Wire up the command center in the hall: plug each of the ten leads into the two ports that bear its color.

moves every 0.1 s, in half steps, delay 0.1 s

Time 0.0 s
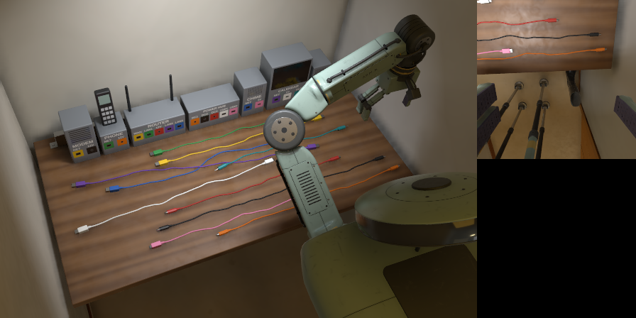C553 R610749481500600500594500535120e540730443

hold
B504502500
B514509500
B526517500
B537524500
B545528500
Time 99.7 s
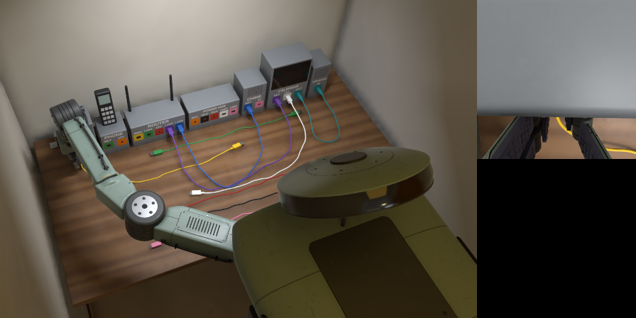C553 R399820486492598517592501540015e461768406

hold
hold
R502496499
R503488497
R511478496500502500500e499482487
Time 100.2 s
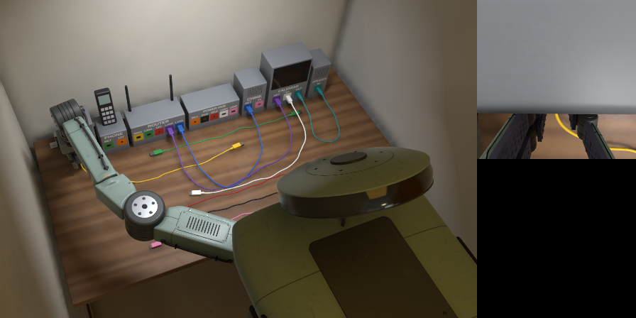C553 R399819485492598517592501540022e461767405

R524468495500508500500
R549464500499516498500
R580468508497526497500
R603478517495536498522e499482470
R613484521496540500500e500484477
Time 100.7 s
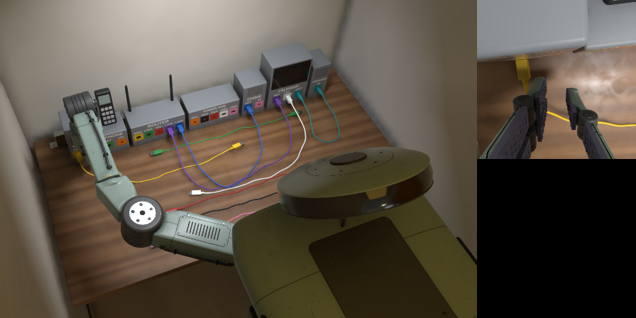C553 R416811486496599516598501521022e461762397

R620490527496542500500e501488491
R618496530495544498500e501494508
R622500533495544498500e502494516
R620500534495544498500e503496525
R620500534496544500500e504498533
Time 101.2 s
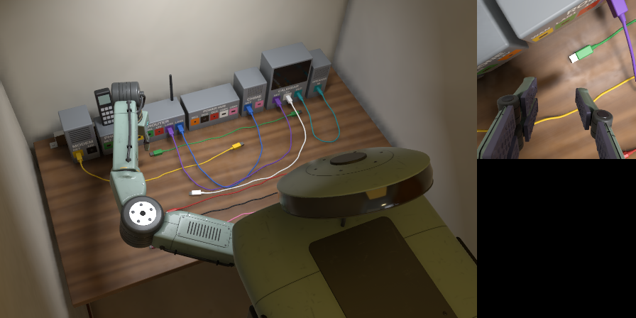C553 R448809494501599513598501481044e461759398

R620502534494544500500e506498538
R620502534494542500500e509496546
R618500534496542500500e511496551
R617500532496542501500e514496554
R620500534496542501500e517498562
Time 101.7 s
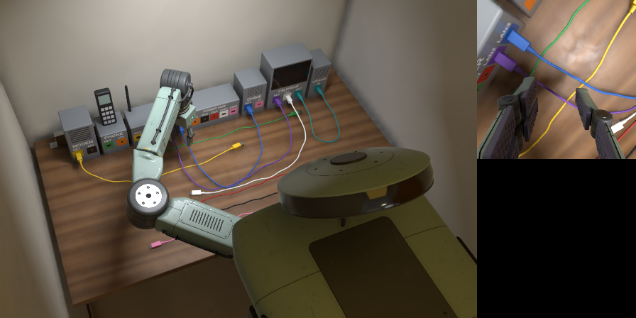C553 R482810504504600507582501443044e464758411

R615508531496542501500e520500565
R609520529496540501500e522504564
R597530525498536501500e523512560
R580538519498528501500e519518549
R556538513499520503500e517516539
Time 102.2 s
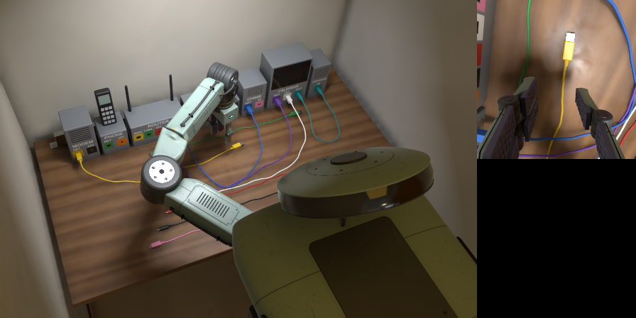C553 R510816511503600502557500418044e470760428

R536528510501512502500
R519514506500506500500
hold
R500502500
hold
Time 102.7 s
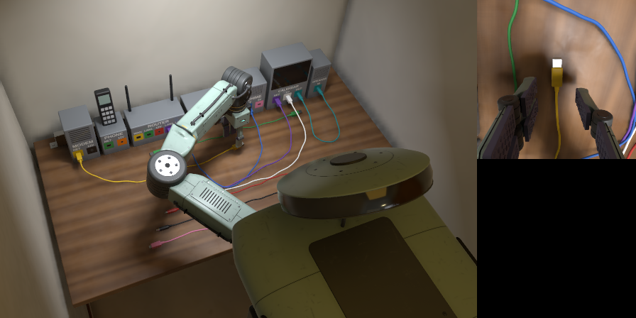C553 R515820512502600502552500415044e472762431

hold
R499510498502500499478
R499522498
R500534500499500498500
R501536502
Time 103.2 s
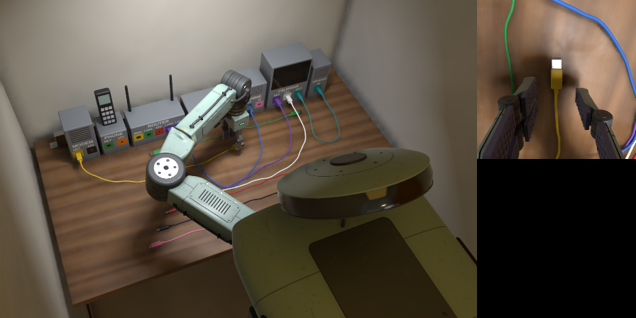C553 R515824512503600502552500415044e471765431

R500532500
R500526500e497506499
R500518500
R500510500
hold
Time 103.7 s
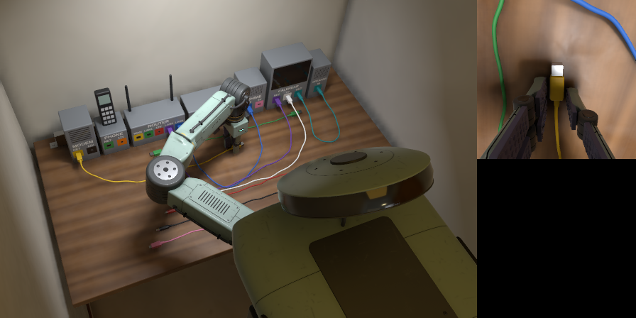C553 R515830512503600502552500415022e471767431

R500504500500502500478
hold
hold
hold
hold
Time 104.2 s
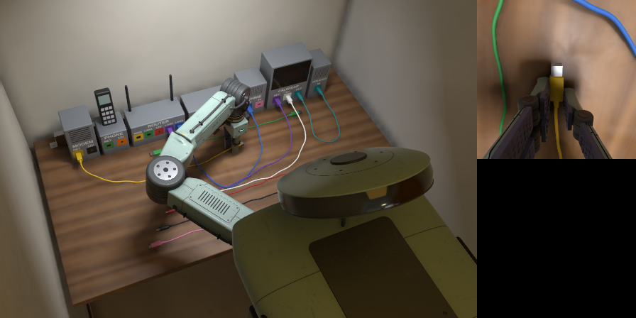C553 R515830512503600502551500414014e471767431

hold
hold
hold
hold
hold
R499494498
